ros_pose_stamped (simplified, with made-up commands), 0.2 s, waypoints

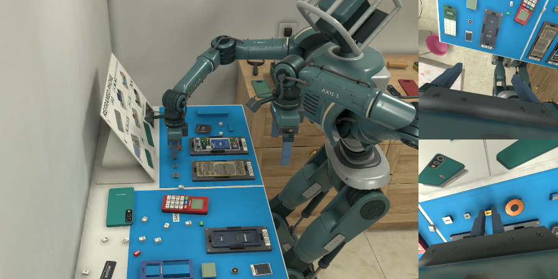R 532 -67 26, 0 0 -100, -1 -100 0, 15. L 277 311 319, 0 0 -100, 0 -100 0, 110. Base. Camera 556 1292 1032, -8 -82 -57, -100 8 3
right_pose: {position: {x: 0.5324, y: -0.0675, z: 0.0257}, orientation: {x: 1.000, y: -0.004, z: 0.000, w: 0.000}}
right_gripper: {position: 0.0147}
left_pose: {position: {x: 0.2768, y: 0.3113, z: 0.3193}, orientation: {x: 1.000, y: 0.000, z: 0.000, w: 0.000}}
left_gripper: {position: 0.1100}
base: {forward: 0.0000, left: 0.0000, turn_left: 0.000}

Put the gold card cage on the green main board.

right_pose: {position: {x: 0.5273, y: -0.0708, z: 0.0347}, orientation: {x: 1.000, y: -0.004, z: 0.000, w: 0.000}}
right_gripper: {position: 0.0121}
base: {forward: -0.0001, left: -0.0001, turn_left: 0.000}
